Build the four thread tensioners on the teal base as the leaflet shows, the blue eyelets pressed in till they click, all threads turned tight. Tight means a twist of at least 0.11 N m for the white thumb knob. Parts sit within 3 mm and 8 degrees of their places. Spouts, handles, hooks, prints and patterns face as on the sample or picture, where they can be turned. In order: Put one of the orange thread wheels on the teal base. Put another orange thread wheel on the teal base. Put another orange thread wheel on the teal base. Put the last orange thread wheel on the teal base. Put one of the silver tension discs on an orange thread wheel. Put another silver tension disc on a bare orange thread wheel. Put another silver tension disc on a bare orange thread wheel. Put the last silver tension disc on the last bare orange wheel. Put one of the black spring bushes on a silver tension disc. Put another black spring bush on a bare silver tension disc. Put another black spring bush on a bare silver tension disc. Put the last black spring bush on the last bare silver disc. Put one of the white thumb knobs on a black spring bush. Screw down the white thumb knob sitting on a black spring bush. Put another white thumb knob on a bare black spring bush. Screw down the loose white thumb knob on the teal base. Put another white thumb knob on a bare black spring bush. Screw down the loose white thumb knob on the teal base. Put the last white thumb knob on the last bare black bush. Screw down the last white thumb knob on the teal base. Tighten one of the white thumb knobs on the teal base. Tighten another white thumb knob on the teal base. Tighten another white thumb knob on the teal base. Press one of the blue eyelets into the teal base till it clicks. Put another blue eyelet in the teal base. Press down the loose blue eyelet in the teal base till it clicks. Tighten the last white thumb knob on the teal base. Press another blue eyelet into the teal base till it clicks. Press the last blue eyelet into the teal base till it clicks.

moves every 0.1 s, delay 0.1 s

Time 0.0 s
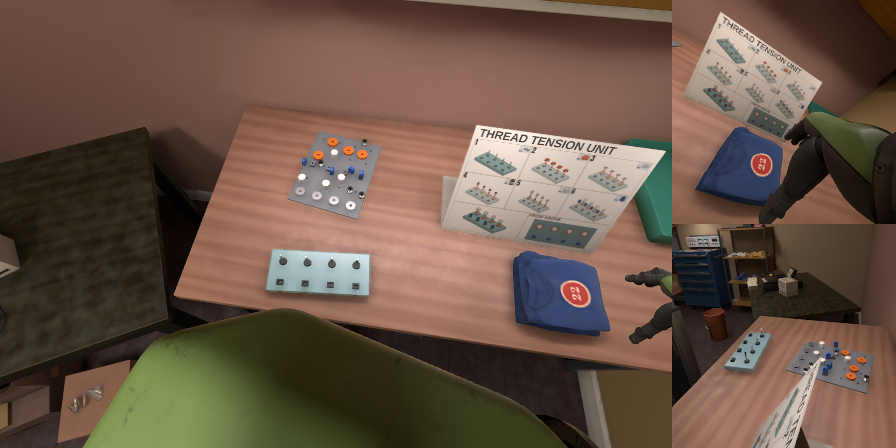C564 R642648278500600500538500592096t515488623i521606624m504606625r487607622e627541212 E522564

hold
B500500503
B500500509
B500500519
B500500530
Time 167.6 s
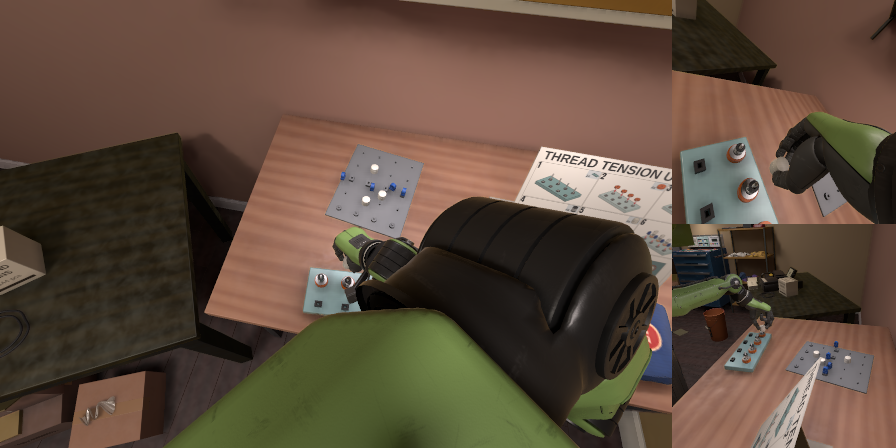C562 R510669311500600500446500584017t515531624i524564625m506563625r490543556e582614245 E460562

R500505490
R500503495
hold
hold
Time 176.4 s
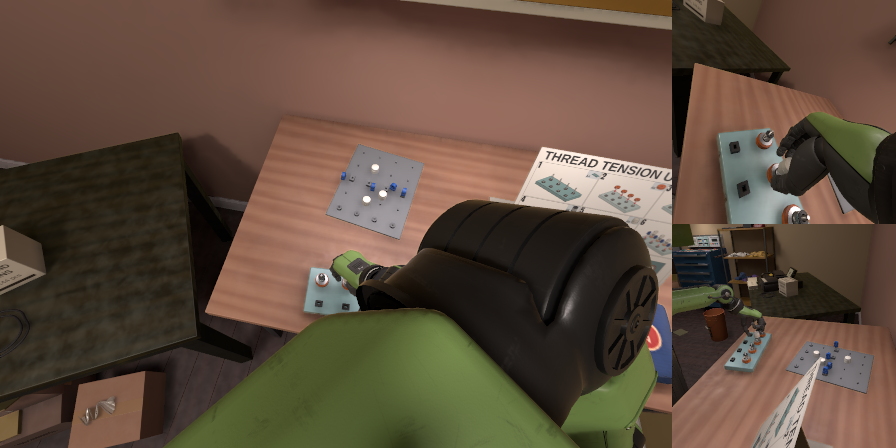C562 R511677305499600501442499581031t515525625i524570626m507573626r490540566e583613241 E460562

R496502518499504499500
R481500504500501500500m500499500
R476499489500496500500
R488498482501495500500
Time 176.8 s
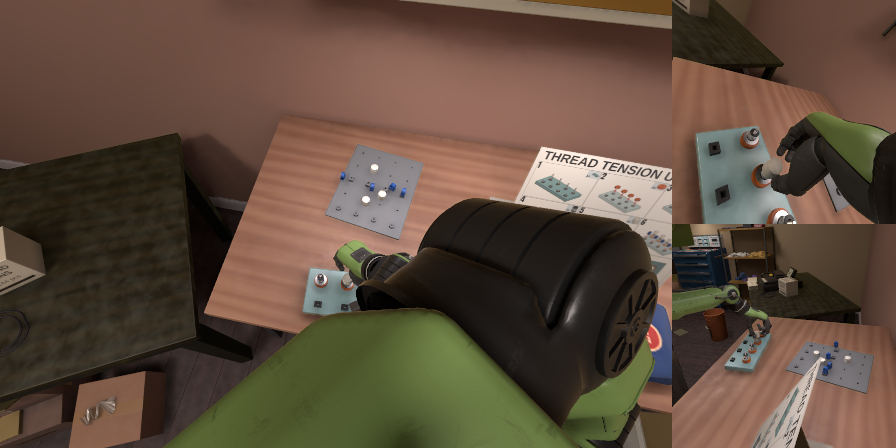C562 R508677308500600499444500583031t512522625i524568625m506568625r490540566e575617240 E460562

R505499483t504504499
R519500496500500500500t501502499
R524500511500503500500
R513502518499505500500t499500500
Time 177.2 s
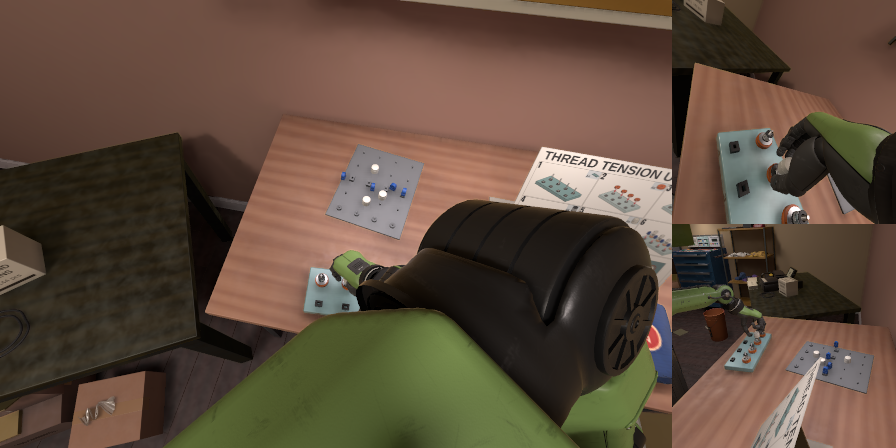C562 R511677306500600501442499581030t516526624i524570626m507572626r490540566e583613241 E460562

R496502518
R481500505500500500500
R476499489500497500500
R488499481500496500500t504501500
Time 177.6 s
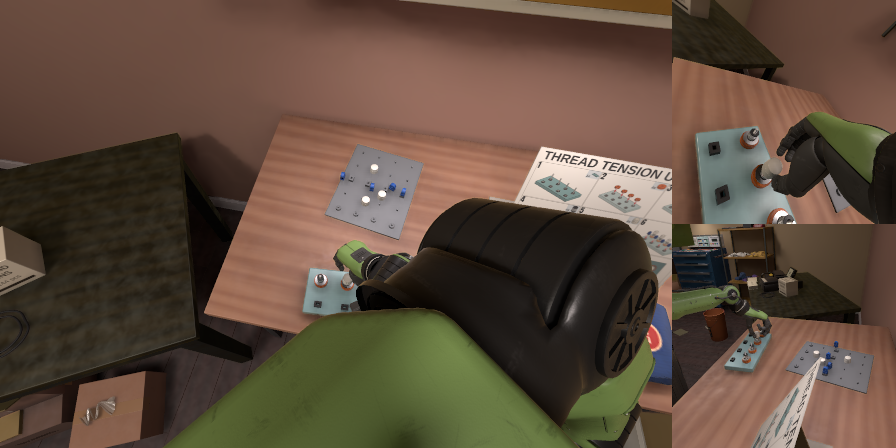C562 R509677309500600500445500583029t511524624i524568625m506568625r490540566e578616242 E460562

R503499481500497500500t505504500
R508500488500498500500
R504500496t500501500
hold
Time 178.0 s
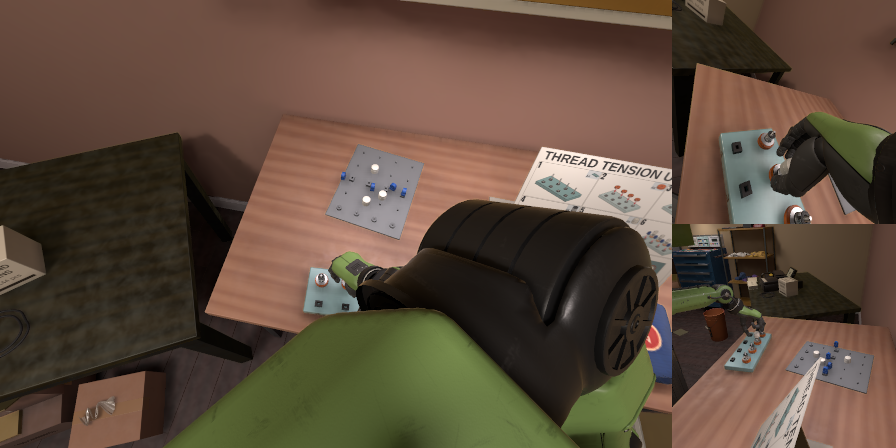C562 R508677303500600500441500581030t515525624i524568625m507573626r490540566e577615235 E460562

Rm499494499
R503501499m499494498
R513501507500502500500m499493498
R522501515499504500500m500492498
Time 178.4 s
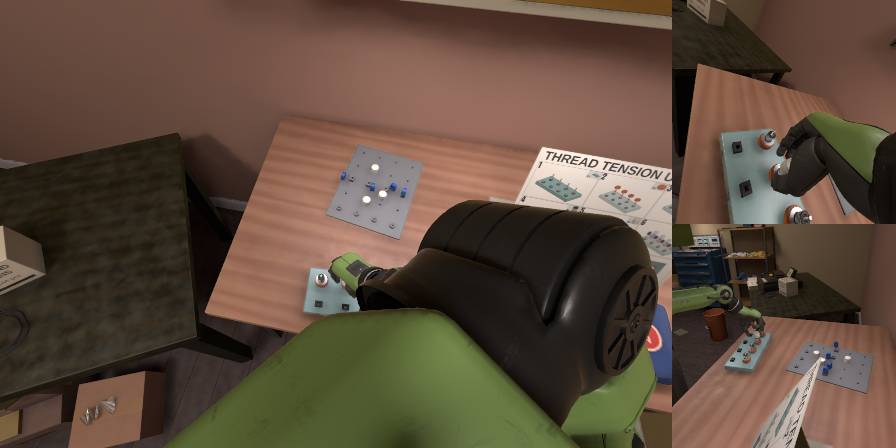C562 R509677303499600500441499581030t515525624i524568625m507573626r490540566e580614238 E460562

R514501520499505500500m499490497
R498502519499504499500
R481500506500500500500m500501501
R475499489500496500500m500504501
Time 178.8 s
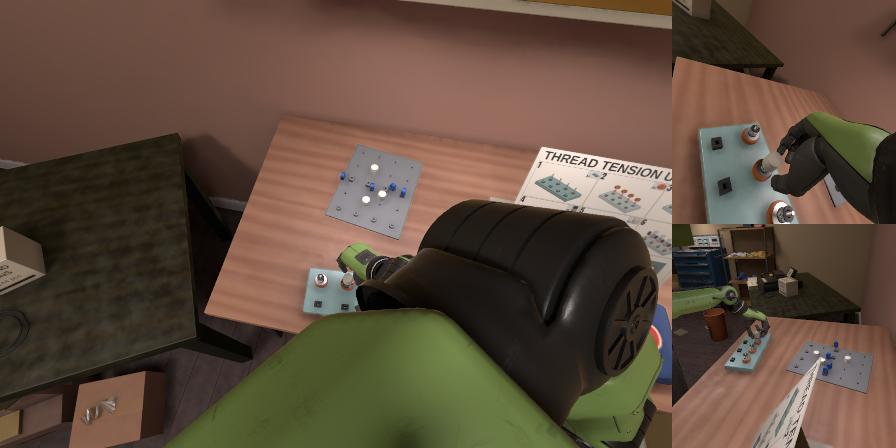C562 R510677310500600500445500584026t515525624i524568625m506564624r490540566e578616242 E460562

R487499481500496500500
R505499483500497500500t505505499
R520500496500500500500t502502500
R524500512500503500500m500499500
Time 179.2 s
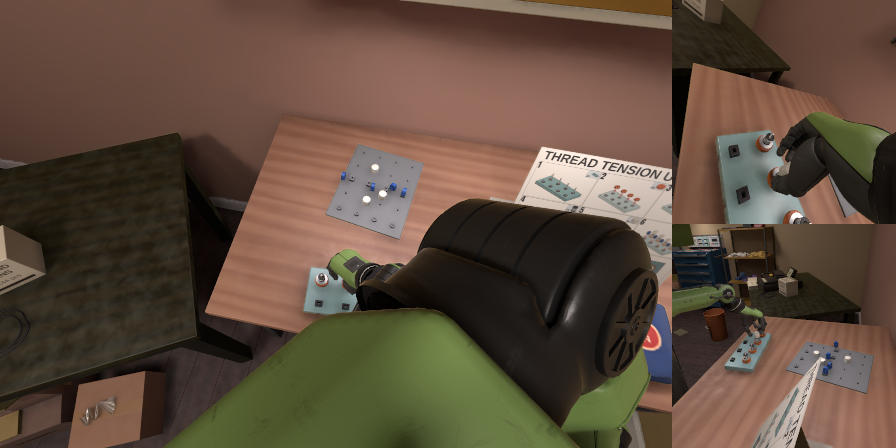C562 R509677304500600500441500581029t515526624i524568625m506572626r490540566e580614239 E460562

R513502519499504500500t499499500
R497502518500504500500m500497500
R481500504500501500500i499497500m500499500
R476499490500497500500
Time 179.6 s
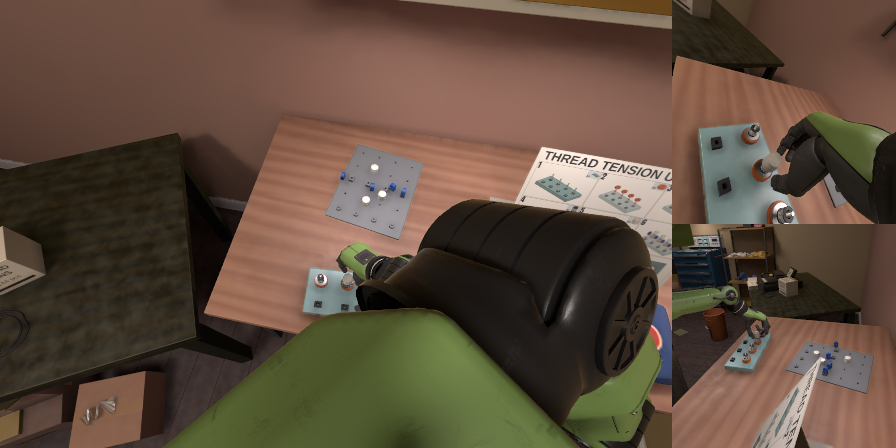C562 R510677310500600500445500584028t515525624i524568625m506568625r490540566e578616242 E460562

R489498488t503502500i499500500m500501500
R505499494501498500500t505505500i500501500
R510500499503494496500t502503500
R506500501505488493500
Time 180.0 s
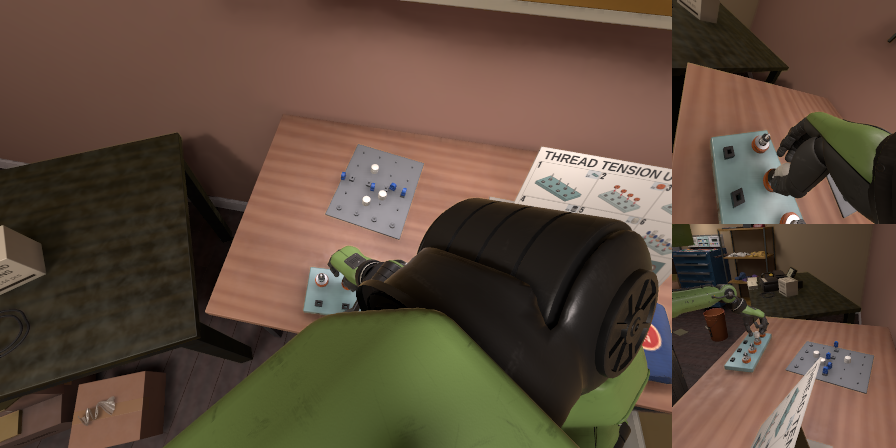C562 R508677307500600500442500582028t515525624i523568625m506568625r490540566e578616240 E460562

R501500500507485492500
R498500498508485492500t499500500
R498500497508485493500
R499500497508485493500
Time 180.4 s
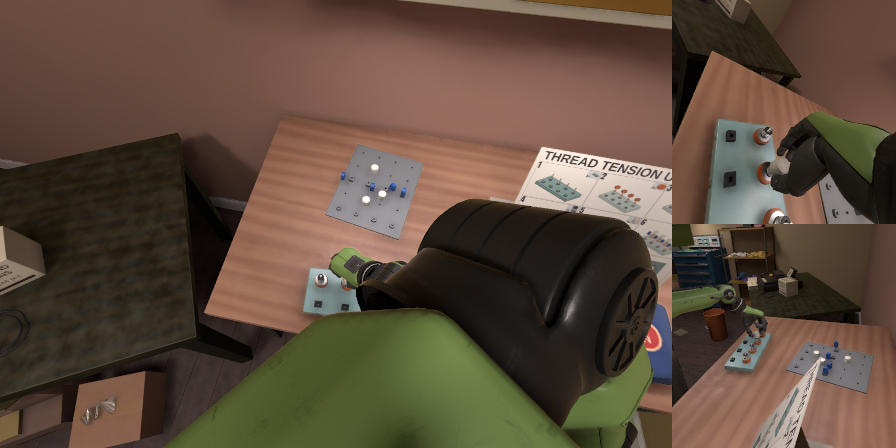C562 R509677307511599513425500566028t515526624i524569625m506569625r490540566e577616238 E460562

R500501498509485494500
R500501498510485494500
R500501497510485494500
R499501496510486495500
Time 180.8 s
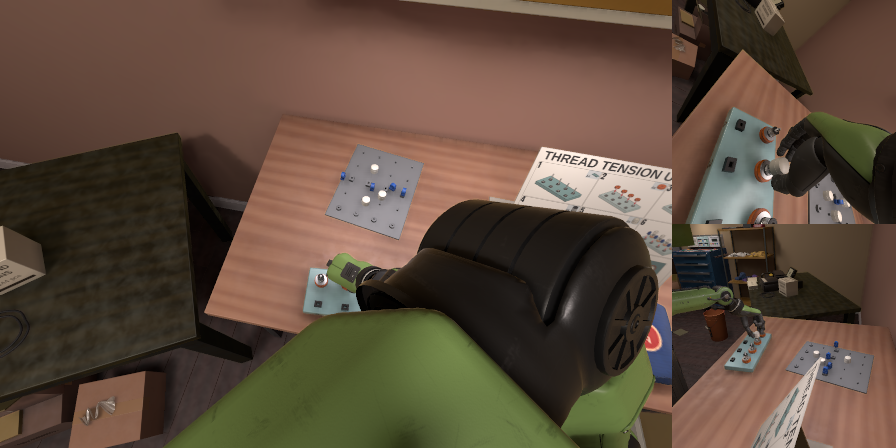C562 R509677307515594529412500547028t515526624i524569625m506569625r490540566e575615233 E460562

R500501497511486495500
R501501497512486496500
R501501497513487496500
R500501497513489497500
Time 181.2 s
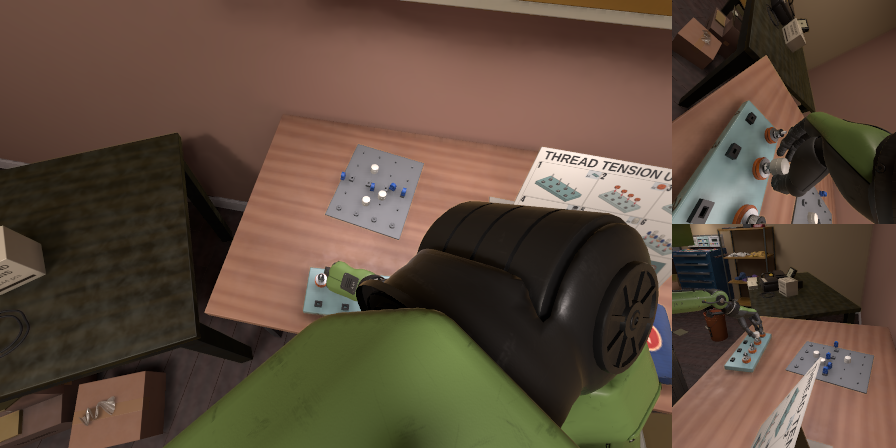C562 R509677306514586548404500528028t515526624i524569625m506569625r490540566e575612229 E460562

R500501498508493498500
hold
hold
Rt500504500i500495500m500496500
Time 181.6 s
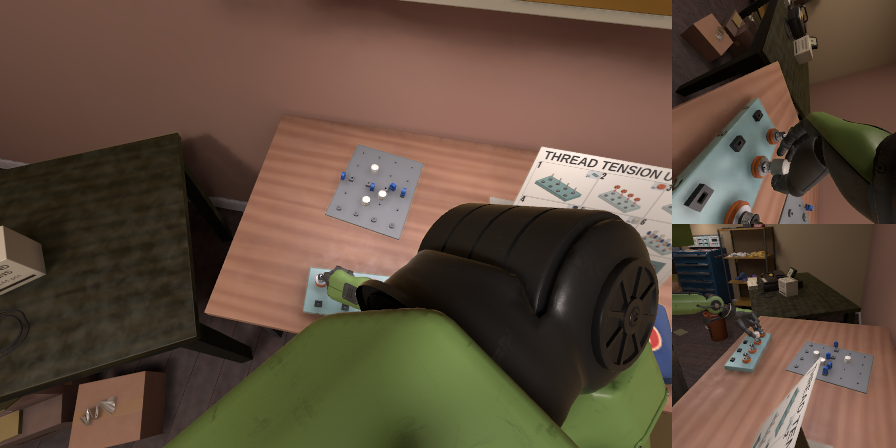C562 R509677306512581558402500519028t515526624i524569625m506569625r490540566e575611227 E460562

Rt500505500m500495500
Ri500494500m500495500
Rt500499500i500494500m500495500
Rt500501500i500499500m500499500
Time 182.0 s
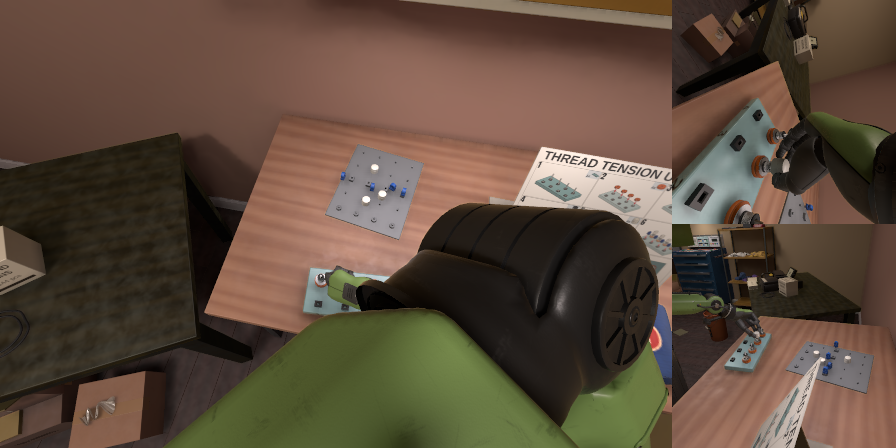C562 R509677306512581558402500520020t515529625i524564626m506564626r490540566e575611227 E460562

Rt501512497i499495498m500495498r500500499
Rt502523492i498490496m500491495r500500497
Rt503529489i498486495m500488494
Rr500500497
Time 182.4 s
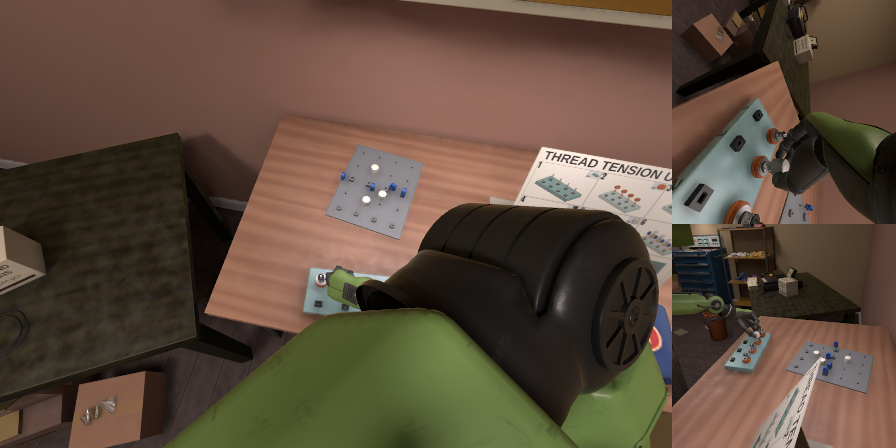C562 R509677306512581558402500520017t515530624i524563625m506563625r490540564e575611227 E460562

Ri498486495m499487494r500500497
hold
Rr500501497
R500500500499501500500
R499499501495504502500r500501497
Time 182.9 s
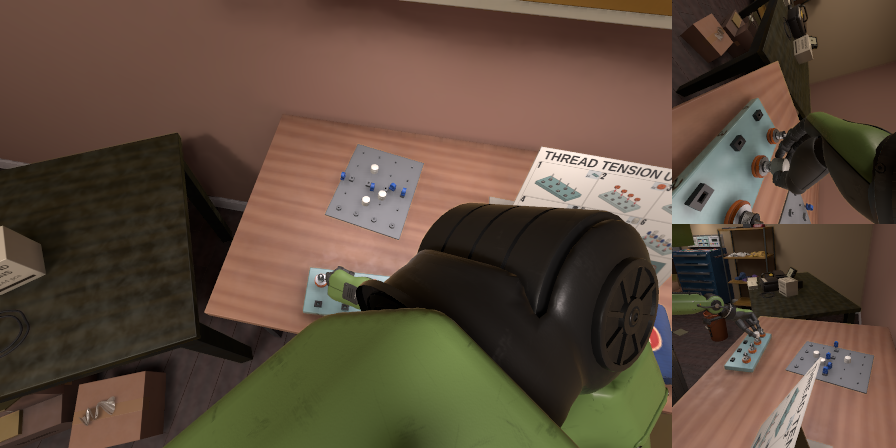C562 R509677306512581557402500520017t515531624i524562625m506563625r490541559e575611227 E460562

R499499502490509503500
R499499503488511503500
R500499503489512503500t505527489r500501498
R500499503489512504500
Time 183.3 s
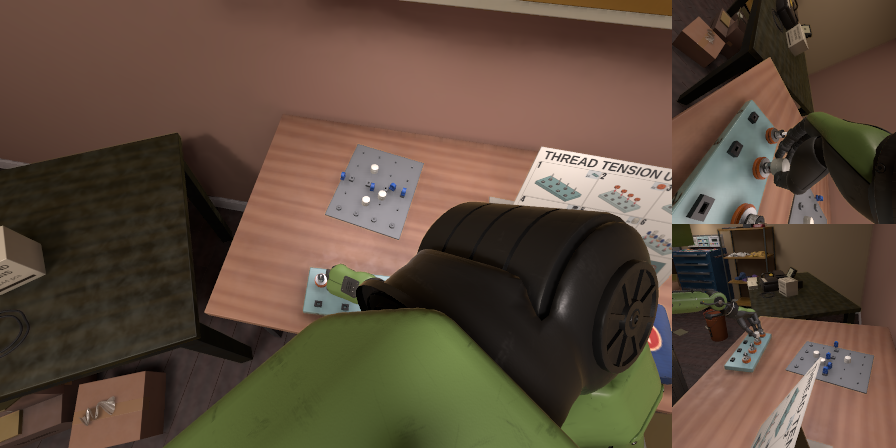C562 R509677306515589543405500533016t513531624i524562625m506563624r490542557e575614231 E460562

R500499503490513505500
R500499503490514505500
R500499503490514505500t508527489m500487495
R500499503491514505500
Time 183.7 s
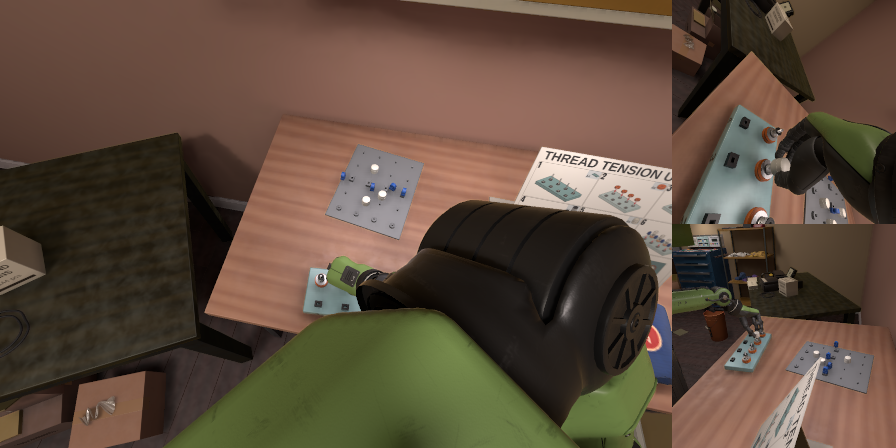C562 R509677306515595526414500551016t512531624i525561625m506563624r490543555e575615235 E460562

R501499503492514506500
R501499503492514506500
R501500502493514507500
R501500502493514507500
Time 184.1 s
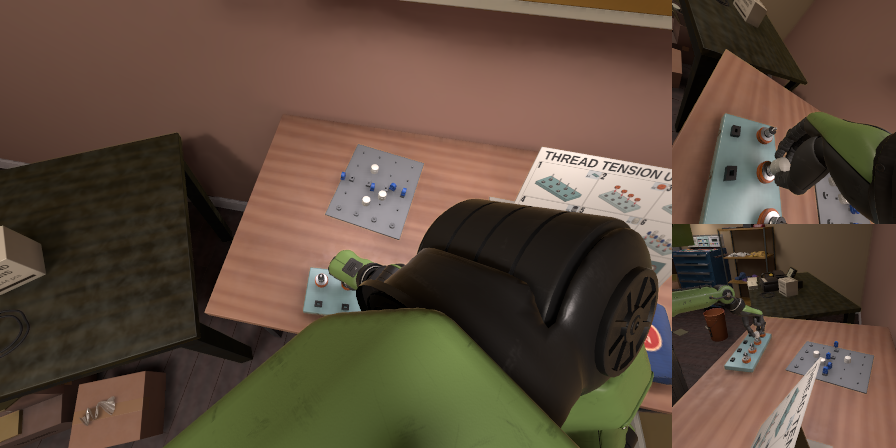C562 R509677307511599512426500567016t512531624i525561625m507563624r490543555e577616238 E460562

R502500502493515507500t510527489i497487495
R502500502493515508500
R502500502494514508500t512527489
R502500502494514509500
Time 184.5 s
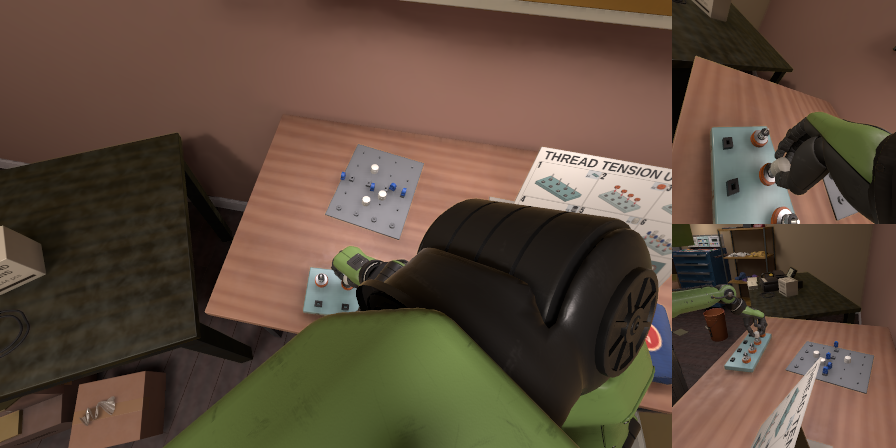C562 R510677307501600501442500581015t511531624i525561625m507563624r490543555e579615241 E460562

R503501502494514509500
R503501502494514510500
R503501501495513510500t513528489i496486495
R503501501495512511500
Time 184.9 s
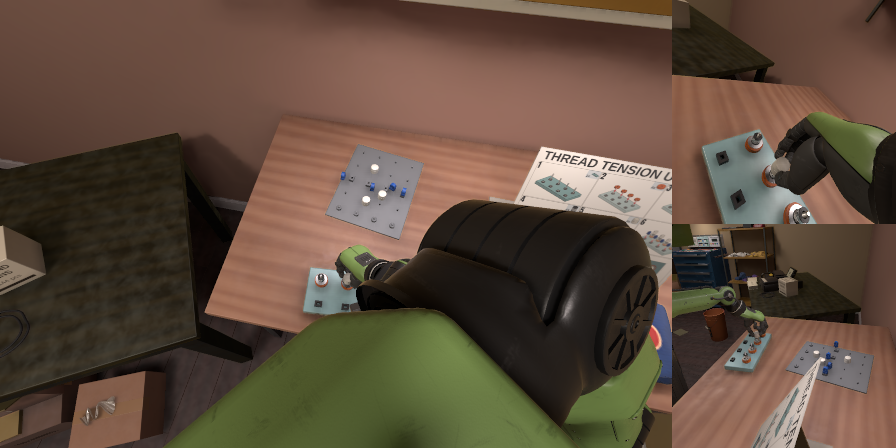C562 R510677307486599494460499591015t511532624i525561625m507563625r490543555e584612242 E460562

R503501502495512511500
R502501501497508507500
Rt515527489
R500501501
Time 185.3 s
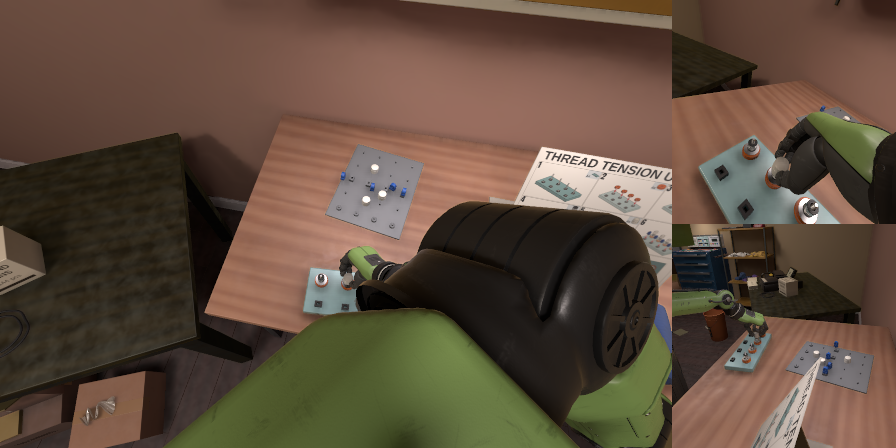C562 R510677307473596492471500596015t511532623i525562626m507564625r490543555e586610243 E460562

hold
Rt512520493i497488496m498489496
Rt504507499i499496499m499496499
Rt500499500i500501500m500501500
Rt500498500i500502500m501502500
Rt501497500i500503500m501503500
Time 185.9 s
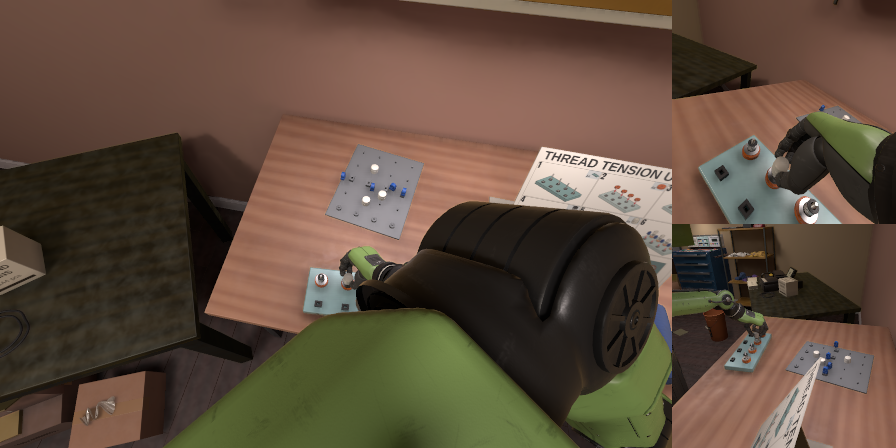C562 R510677307473596492472500596019t511530624i525564626m507565625r490543555e586610243 E460562

Rt501496500i500504500m501504500
Rt502492500i499508499m500507500r500498505
Rt503494500i499506499m499504500r501497506
Rr501498507
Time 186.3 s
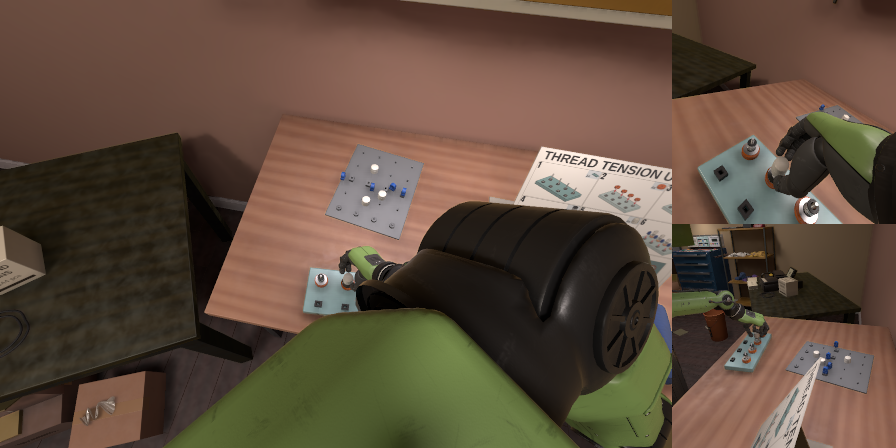C562 R510677307473596492472500596033t513523624i524571625m507571625r490541559e586610243 E460562

Rr500500506
hold
R500500500i500499500
R500499500500500500500r500500501
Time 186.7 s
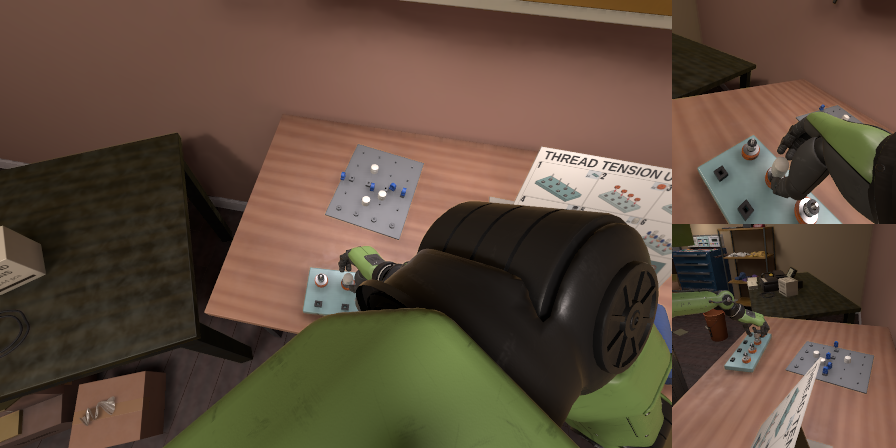C562 R510677307473596492472500596034t514523624i524572625m506571625r490540565e586610243 E460562

R500494500
R500488502
R498483513500502499500
R496481525501504498500
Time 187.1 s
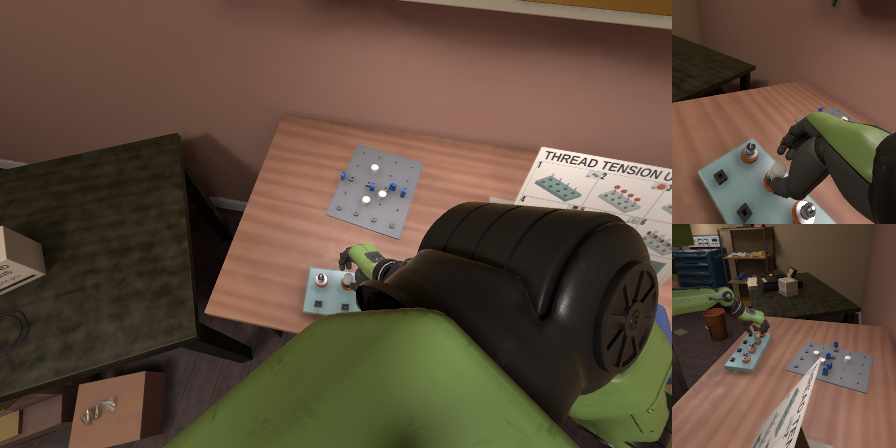C562 R510672310473596492473500596034t514522624i524571625m506571625r490540566e588610247 E460562

R494486536501506497500
R492494543501509496500
R492499546501510495500
R492500546501510495500
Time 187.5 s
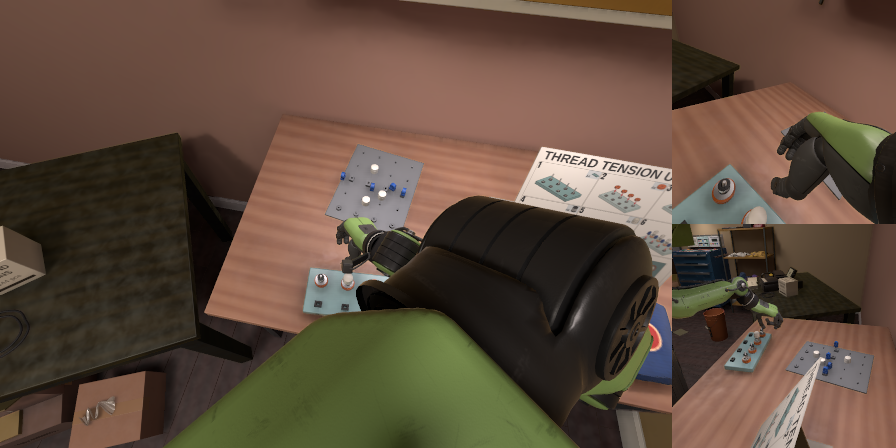C562 R507669327478597496485500599034t514522624i524571625m506571625r490540566e582617260 E460562

R493499546501509496500
R493499545501509496500
R494499540501507496500
R496499533500505497500
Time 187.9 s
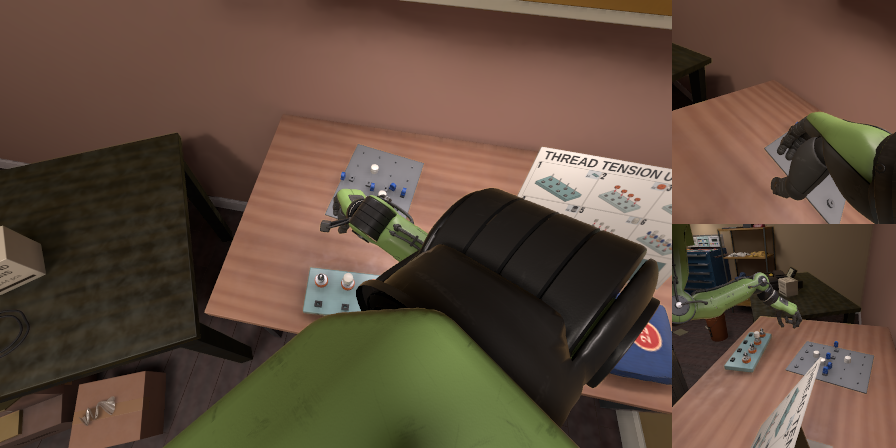C562 R504669345483599499497500600034t514522624i524571625m506571625r490540566e571624273 E460562

R498499523500504498500
R499499514
R500499507
R500499502500500500500
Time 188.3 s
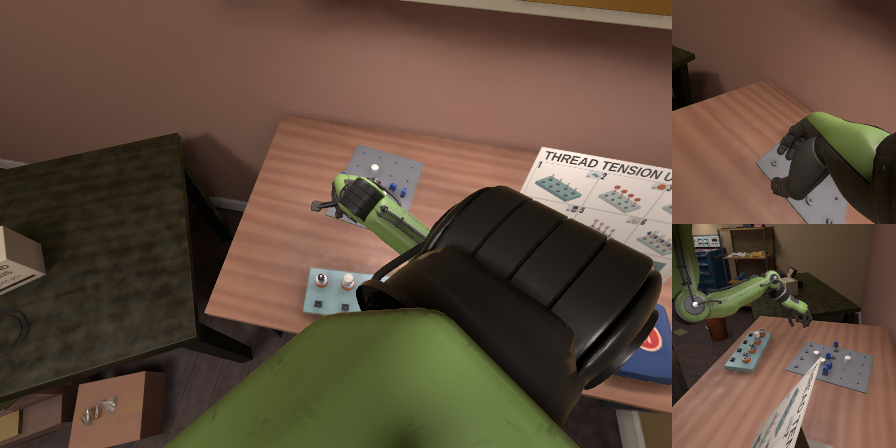C562 R503669353485599500501500600034t514522624i524571625m506571625r490540566e566625278 E460562

hold
R500499500500500500500
B500500499
B500500489
B500500472
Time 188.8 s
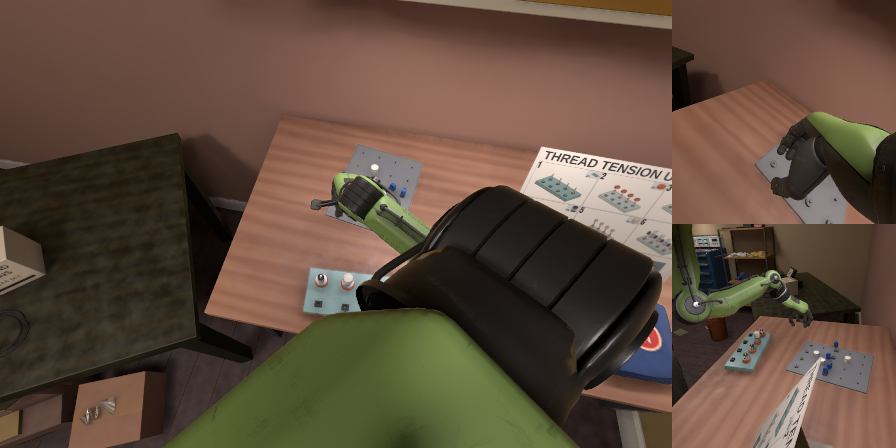C562 R504669353486599500502500600034t514522624i524571625m506571625r490540566e567625279 E460562

R502500500 B500500455
B500500446
B500500446
B500500456
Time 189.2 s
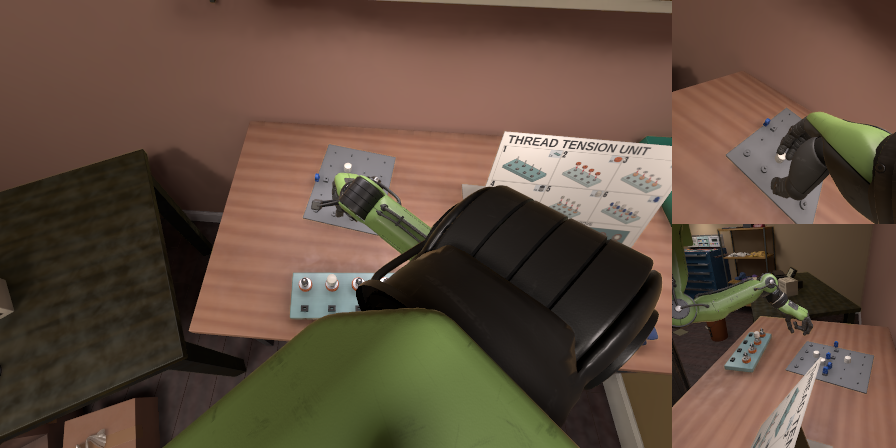C562 R504669353486599500502500600034t514522624i524571625m506571625r490540566e567625279 E460562

B500500474
hold
R498500500
hold
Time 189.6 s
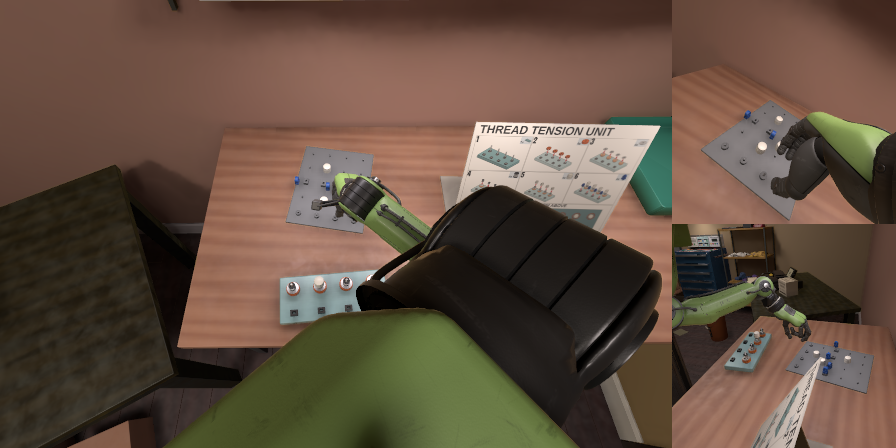C562 R504669353485599500502500600034t514522624i524571625m506571625r490540566e567625279 E460562

hold
hold
hold
R499501505
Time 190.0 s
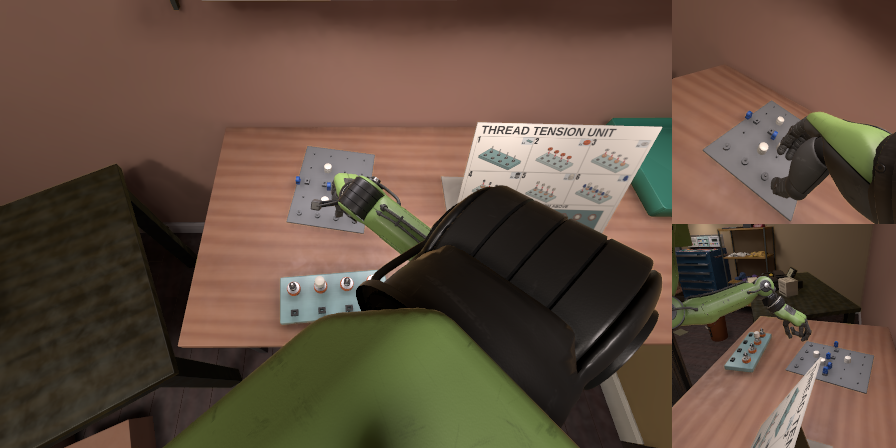C562 R504669353485599500501500600034t514522624i524571625m506571625r490540566e566625279 E460562

R498503513500501499500
R496506525500502498500
R495508535500502497500
R494509540500502496500
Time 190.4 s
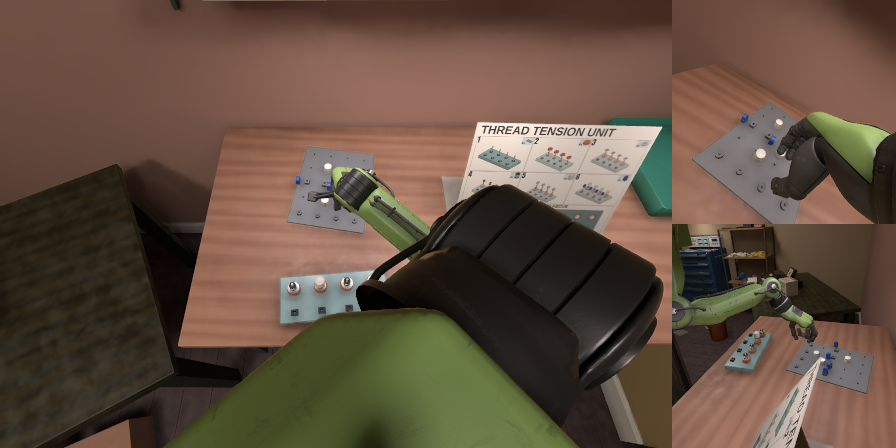C562 R502671363488599501504500600034t514522624i524571625m506571625r490540566e560626285 E460562

R494509542500501496500
R494509542500500496500
R495509542500499496500
R495509543500498496500
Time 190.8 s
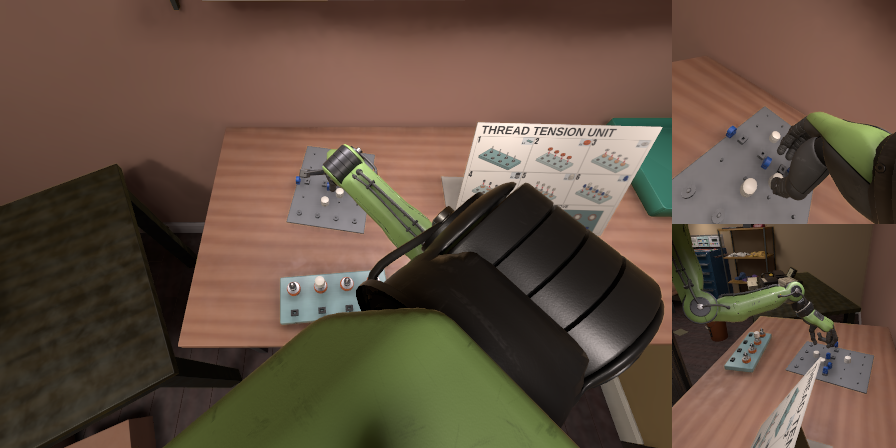C562 R500676381494600500504500600034t514522624i524571625m506571625r490540566e547626298 E460562

R496509541501497496500
R497509536501497497500
R498509528500497498500
R499509517500498499500
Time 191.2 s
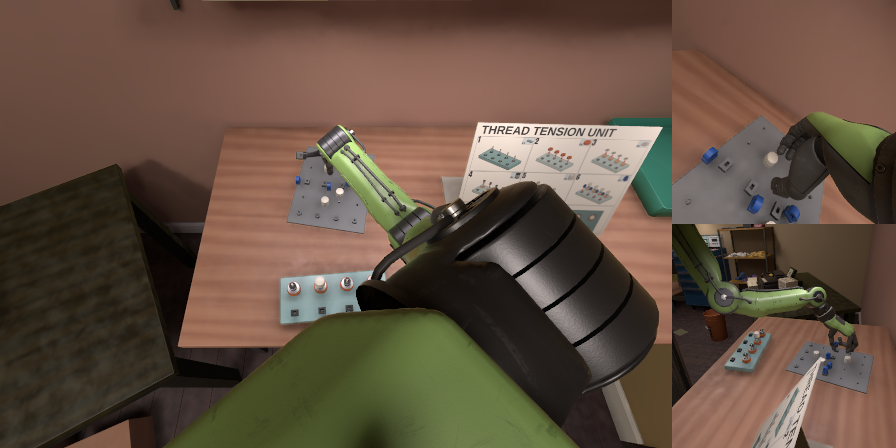C562 R498680395499600500500500600034t514522624i524571625m506571625r490540566e539623306 E460562

R500507508501498499500
R501504502
hold
hold
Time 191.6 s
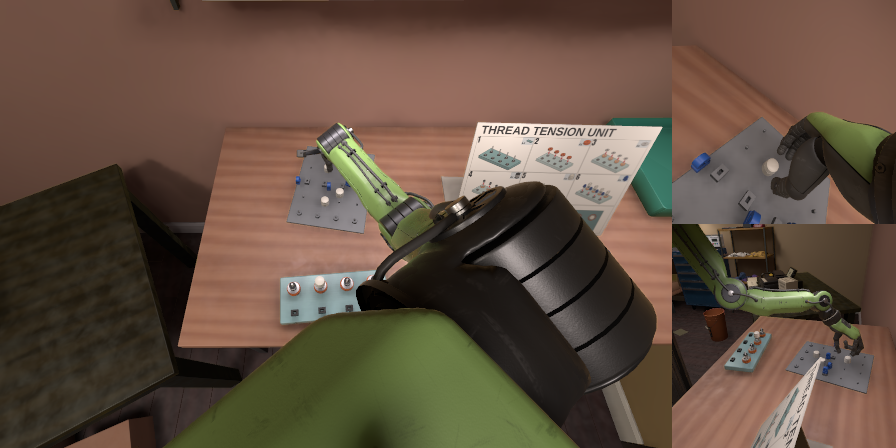C562 R498683398500600500498500600034t514522624i524571625m506571625r490540566e535621310 E460562

hold
R497506505500499500500
R495511509500498500500
R496513506500498500500
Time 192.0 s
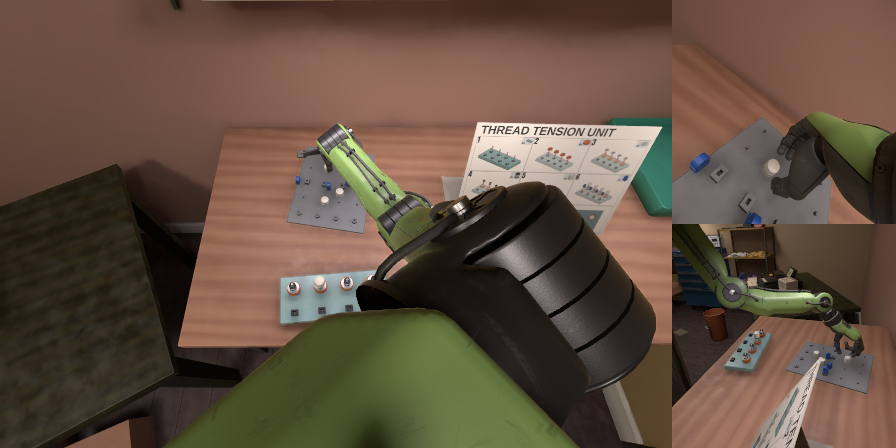C562 R497685400500600500496500600034t514522624i524571625m506571625r490540566e532619312 E460562

R498512502
R500510500500499500500
R500507500500499500500
R500506500500499500500
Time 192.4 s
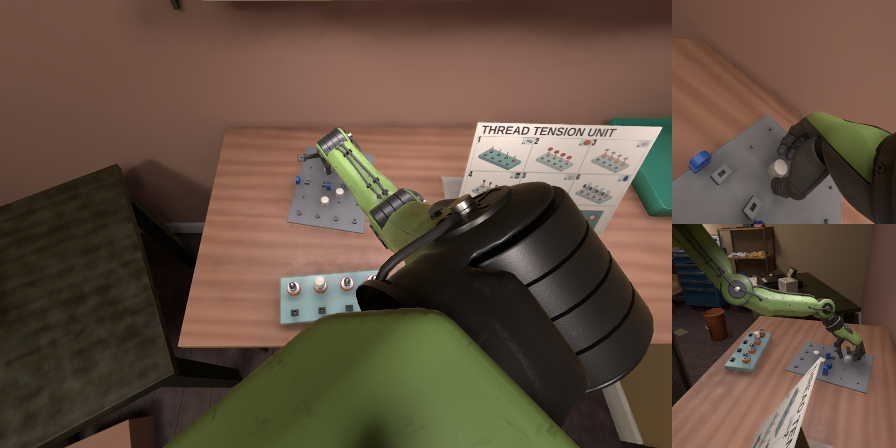C562 R497689401500600500494500600034t514522624i524571625m506571625r490540566e530619313 E460562

R500504500
hold
hold
Rt501503500i500497500m500496500
Ri500496500m500495500
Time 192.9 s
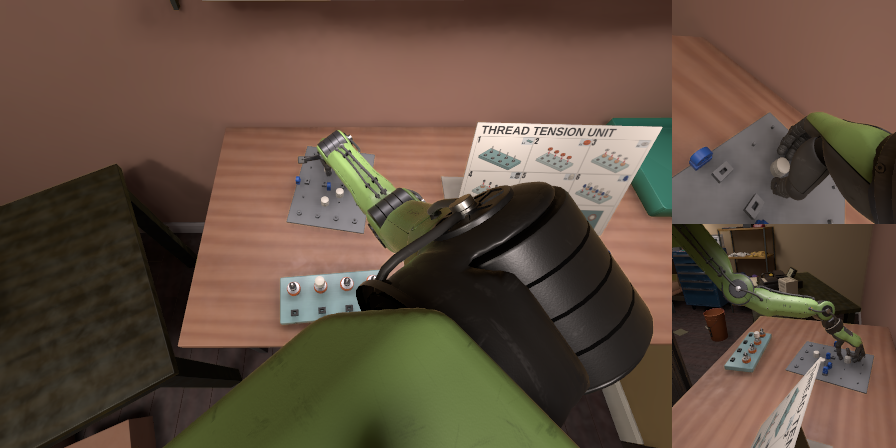C562 R496691401500600500494500600032t514523624i524570625m506570625r490540566e529618314 E460562

Rt501503500m500495500
Rt500503500i500496500m500495500
Ri500496500m500495500
Rt500502500i500496500m500495500
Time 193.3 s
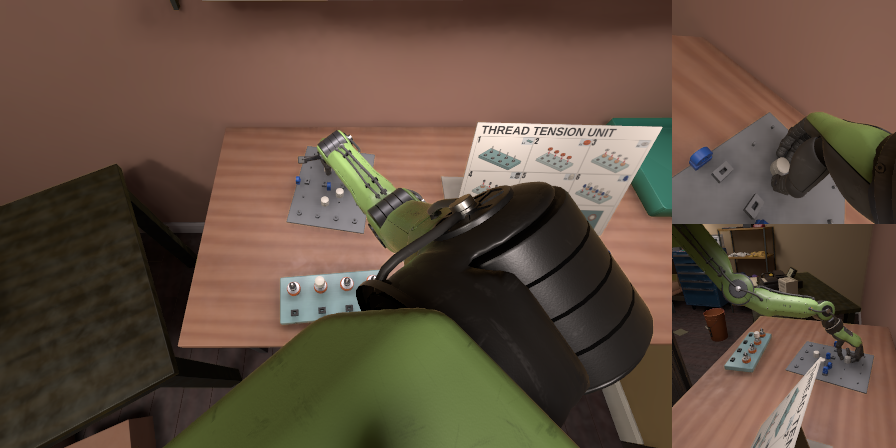C562 R497691401500600500494500600023t515527624i524565625m506564625r490540566e529618314 E460562

Rt500503500i500496500m500495500
Rt500503501i500496501m500501500
Rt500498500i500498500m500501499
Rt500503499i499499499m500497498
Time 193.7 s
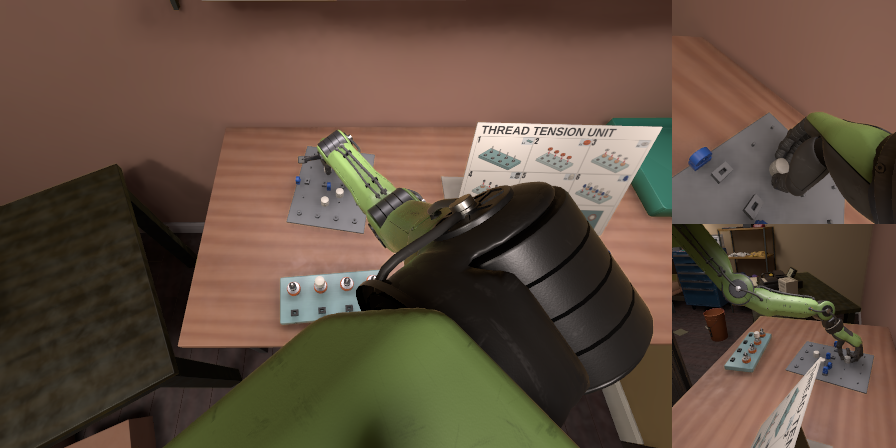C562 R497690401500600500494500600020t515527625i524562626m506563625r490540566e529618314 E460562

Rt501508498i499497498m500494498r500500497
Rt501504499i499499499m500496499
Rt500504499i499498499r500500497
Rt500505499i499497499m500496499r500500497
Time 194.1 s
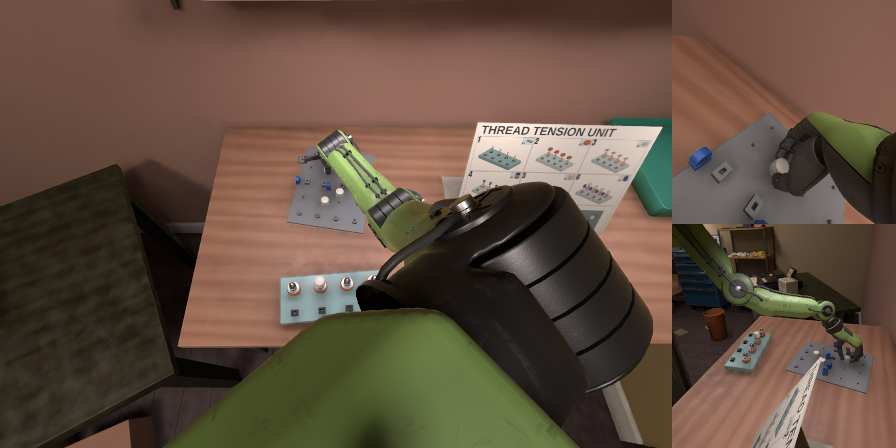C562 R497691401500600500494500600019t515528624i523563625m507561625r490540563e529618314 E460562

Rt500506499
Rr500500497
R500499499r500501497
R500493499500501500500
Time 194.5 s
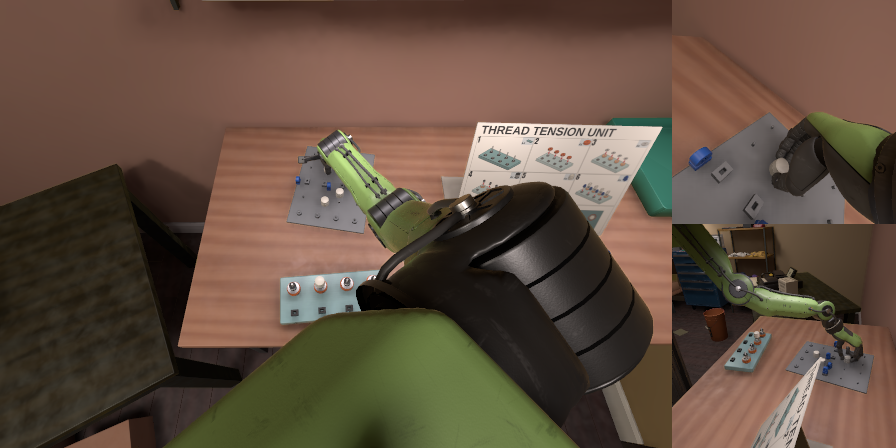C562 R497691401500600500494500600018t515528624i523562625m507561625r490541559e529619314 E460562

R500485498500502500500r500501498
R502477488500502500500
R503472475500502500500
R505478462t500507498m499496498r500501499
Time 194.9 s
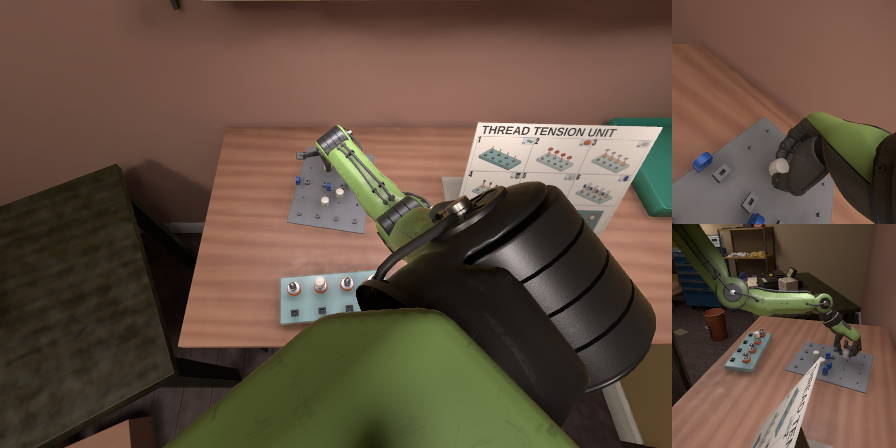C562 R497682395500600500497500600018t515528624i523562625m507561625r490542557e537622308 E460562

R506487453500498500500t500508498m499495498
R507493448500496500500t500509498i500496499r500501499
R506494448500495500500m500495498
R505494448500493500500t500510497i500495499m500494498
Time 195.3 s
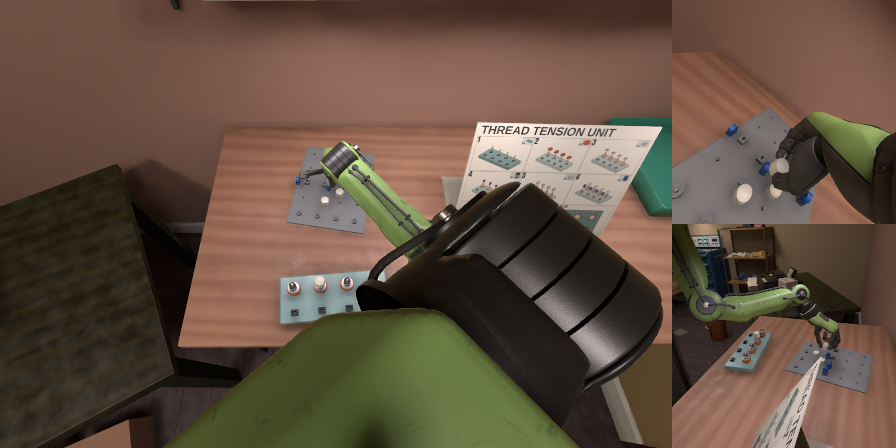C562 R500677375500600501492499600018t515529624i524562625m506561625r490543556e551627293 E460562

R505494447499492500500
R506494447499491500500
R506495448499490500500
R505495448499489500500
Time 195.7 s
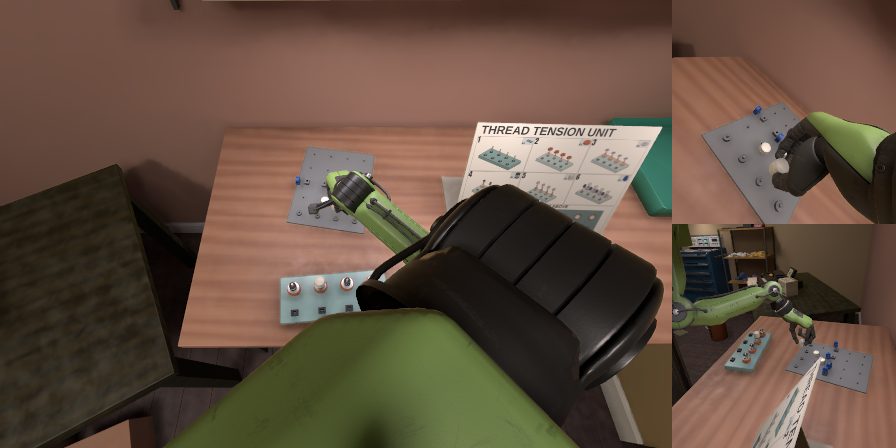C562 R503674355500600501481499598017t515529624i524562625m506561625r490543556e561627281 E460562

R505494447499488500500
R505494447500488500500
R506494448500487500500
R506494448500487500500
